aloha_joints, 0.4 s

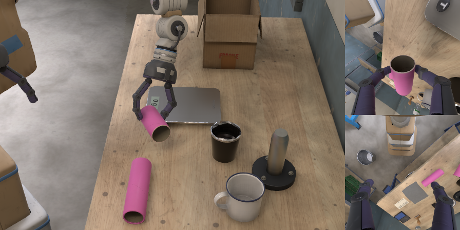R joints 132 -13 -96 89 -73 41 105, 283 27 330, 0 0 -100, 0 100 0, 126, tips 0 -74 146, 0 74 147. L joints 15 99 -56 113 -23 22 2, 266 406 99, 26 -55 -79, 33 82 -46, 46, tips 0 33 146, 0 -30 146. Torso joints 649. Camera 1021 -185 894, -58 51 -64, 67 75 0
[0.259, 1.722, -0.986, 1.964, -0.408, 0.378, 0.041, 0.36, 0.000, 0.033, 0.146, 0.000, -0.030, 0.146, 2.299, -0.229, -1.684, 1.545, -1.279, 0.711, 1.840, 1.00, 0.000, -0.074, 0.146, 0.000, 0.074, 0.147, 0.649]

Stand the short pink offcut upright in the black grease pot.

[0.287, 1.711, -1.151, 1.816, -0.064, 0.659, 0.497, 0.25, 0.000, 0.023, 0.144, 0.000, -0.014, 0.142, 2.299, -0.228, -1.684, 1.546, -1.280, 0.711, 1.840, 1.00, 0.000, -0.074, 0.146, 0.000, 0.074, 0.147, 0.649]
